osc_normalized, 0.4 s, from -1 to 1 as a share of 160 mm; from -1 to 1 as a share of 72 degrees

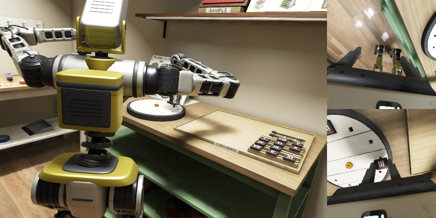R 399 -277 86, 0 0 -100, -68 -73 1, 35. L 360 163 171, 0 0 -100, 0 -100 0, 110. Base. Camera -744 -204 388, 96 -2 -29, 1 -100 8

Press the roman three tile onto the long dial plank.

[0.006, 0.018, -0.062, 0.000, 0.000, 0.000, 1.00, 0.000, 0.000, 0.000, 0.000, 0.000, 0.000, -1.00, 0.000, 0.000, 0.000]
